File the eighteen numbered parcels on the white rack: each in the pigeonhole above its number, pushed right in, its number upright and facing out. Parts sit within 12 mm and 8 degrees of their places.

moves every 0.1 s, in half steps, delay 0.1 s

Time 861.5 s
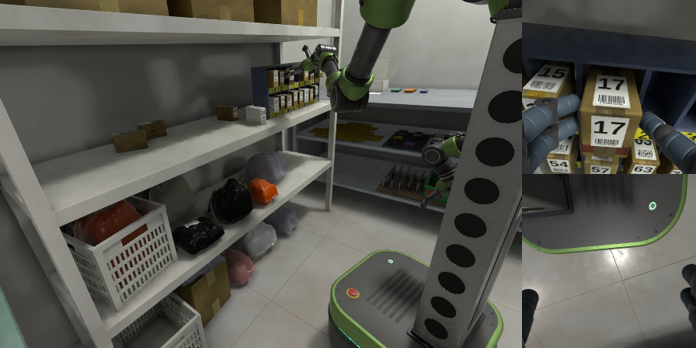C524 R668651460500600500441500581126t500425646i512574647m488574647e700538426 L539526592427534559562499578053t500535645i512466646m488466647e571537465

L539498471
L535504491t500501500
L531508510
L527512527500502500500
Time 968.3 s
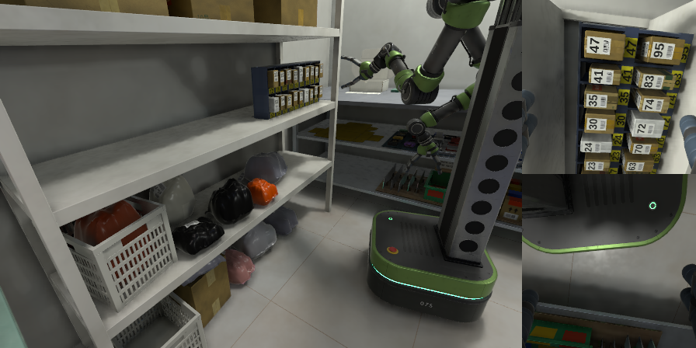C524 R704651559500600500408500538126t500425646i512574647m488574647e749538546 L615531625421505561504600497126t500575646i512425647m488426647e653544512

hold
L501500496
hold
hold
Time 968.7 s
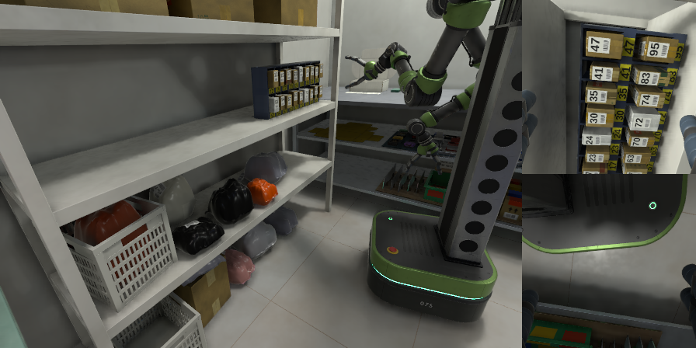C524 R704651559500600500408500538126t500425646i512574647m488574647e749538546 L618532622421505561504600497126t500575646i512426647m488426647e655545510

hold
hold
hold
hold
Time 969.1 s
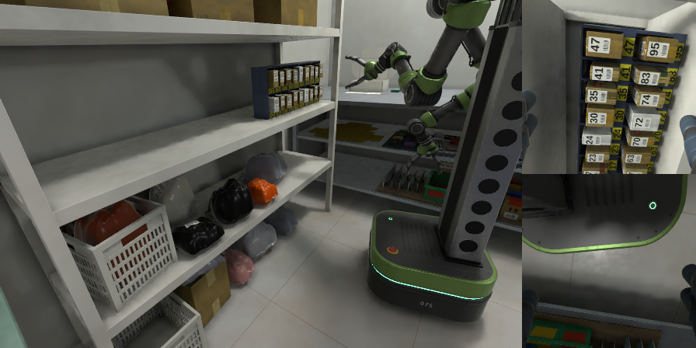C524 R704651559500600500408500538126t500425646i512574647m488574647e749538546 L618531622421505561504600497126t500575646i512426647m488426647e655545510

hold
hold
hold
hold
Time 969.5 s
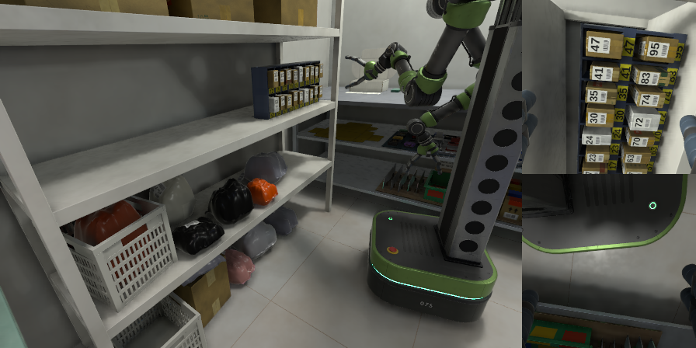C524 R704651559500600500408500538126t500425646i512574647m488574647e749538546 L618531622421505561504600497126t500575646i512426647m488426647e655545510

done
